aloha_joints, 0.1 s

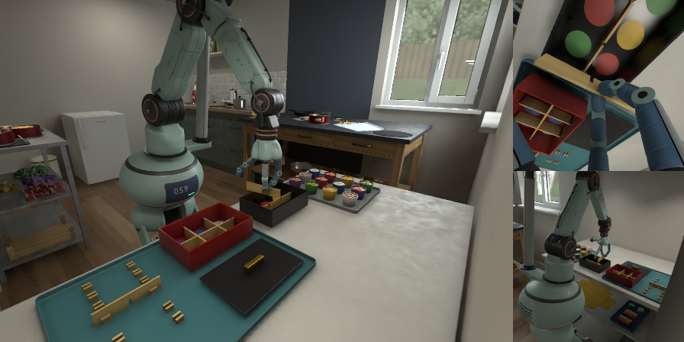R joints -10 22 114 -4 35 7, 420 74 898, 0 -1 -100, 99 11 0, 70, tips 0 -111 126, 7 4 145, -8 5 145. Torso joints 263. Base. Camera 882 -470 1194, -64 69 -33, 73 68 0
[-0.173, 0.391, 1.990, -0.065, 0.616, 0.113, 0.49, 0.000, -0.111, 0.126, 0.007, 0.004, 0.145, -0.008, 0.005, 0.145, 0.263, 0.000, 0.000, 0.000]

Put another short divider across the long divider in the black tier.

[-0.230, 0.430, 1.966, -0.059, 0.604, 0.244, 0.39, 0.000, -0.112, 0.126, -0.001, 0.004, 0.141, 0.000, 0.004, 0.141, 0.263, 0.000, 0.000, 0.000]
